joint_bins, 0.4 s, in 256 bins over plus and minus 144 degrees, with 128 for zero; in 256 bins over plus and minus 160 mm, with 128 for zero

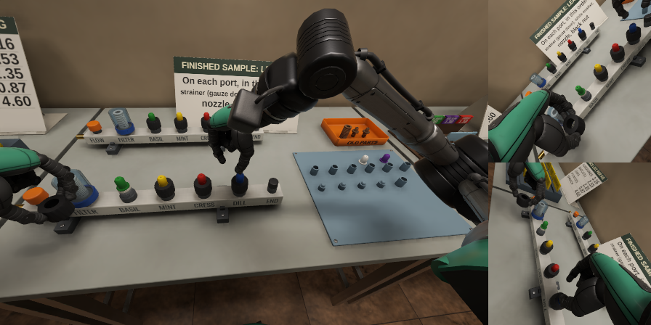R joints 71 54 -42 137 73 -90 37, 392 -97 167, 0 0 -100, 82 57 0, 13, tips 15 27 125, 15 67 125, 7 43 74, -10 40 66, -22 39 60. L joints 124 84 -104 137 86 -62 25, 409 199 133, -1 -1 -100, -86 51 0, 30, tips 15 -26 124, 24 -71 125, 6 -70 124, -10 -42 57, -22 -41 51. Torso joints 222. Base. Head -19 36. Camera 149 -28 410, 67 -26 -69, -32 -95 5

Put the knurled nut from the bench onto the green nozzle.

129 128 128 128 129 127 128 34 128 128 128 128 128 128 128 128 128 128 128 128 128 128 128 137 110 123 127 119 111 177 39 128 128 128 128 128 128 128 128 128 127 127 127 128 128 128 125 128 128 128 128 128
